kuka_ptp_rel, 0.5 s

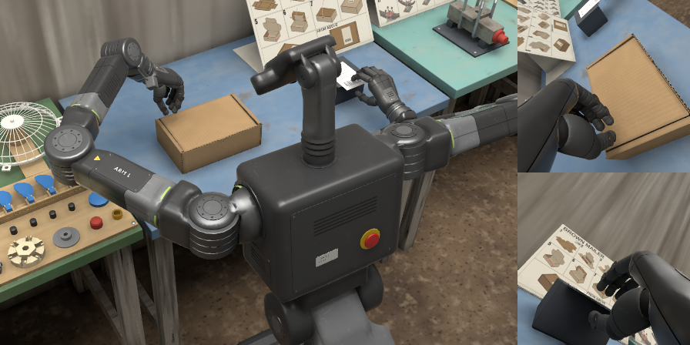R joints 88 95 -120 115 -83 -54 159, 485 -439 79, 91 6 -42, 42 3 91, 29, tips 15 25 124, 21 69 125, 4 69 125, -13 70 122, -27 72 109. L joints 104 35 -85 79 115 -69 -42, 566 92 132, 0 0 -100, -12 99 0, 6, tips 15 -36 124, 21 -57 125, 4 -58 126, -12 -58 122, -27 -60 109. Torso joints 175. Base. Camera -693 582 1211, 62 -37 -69, -49 -87 3

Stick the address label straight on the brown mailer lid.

R: PTP_REL {A1 0.07, A2 -0.64, A3 0.30, A4 -0.49, A5 0.52, A6 0.20, A7 -0.12}
R: GRIP(20.0)
R: SET_thumb({thumb_x 0.2, thumb_y 5.5, thumb_z 0.0})
R: SET_index({index_x 0.0, index_y -5.2, index_z 0.0})
R: SET_middle({middle_x 0.0, middle_y -3.4, middle_z 0.1})
R: SET_ring({ring_x 0.0, ring_y -5.0, ring_z 0.0})
R: SET_little({little_x 0.0, little_y -4.8, little_z 0.0})
L: GRIP(6.5)
